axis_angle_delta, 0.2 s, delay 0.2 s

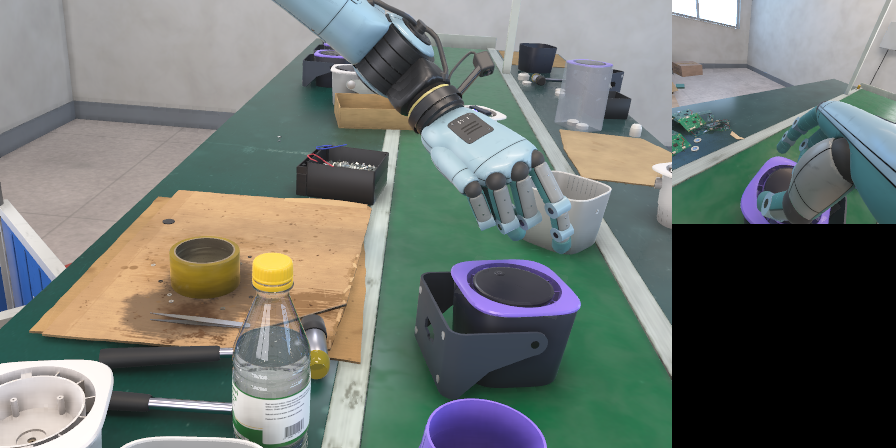R 645 609 152, 33 33 -89, 93 -30 23, 27, tips 23 16 148, 25 90 149, 6 33 97, -12 49 68, -26 49 62. Camera 1038 7 448, -71 58 -40, 62 79 5

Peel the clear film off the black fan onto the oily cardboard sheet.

position: 0.0 -1.6 0.2; rotation: 0.01 0.31 -0.95 13.3; gripper: 2.9; thumb: 0.0 -0.1 0.1; index: 0.0 0.0 0.0; middle: 0.0 0.5 -1.0; ring: 0.0 0.0 0.0; little: 0.1 0.0 0.0
